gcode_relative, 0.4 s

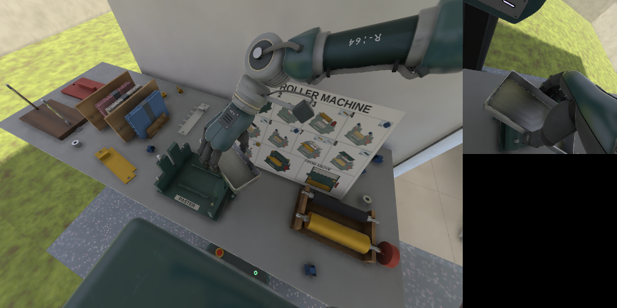R 304 127 202, 0 0 -100, -88 48 0, 70, tips 16 1 124, 20 86 125, 3 86 126, -13 85 122, -28 90 109. Base. Head 25 57. Camera 115 29 547, 50 23 -84, 43 -90 0

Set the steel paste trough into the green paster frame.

G91 G1 X-14.8 Y75.3 Z-8.2 A-0.1 B-0.2 C16.5 S55.1
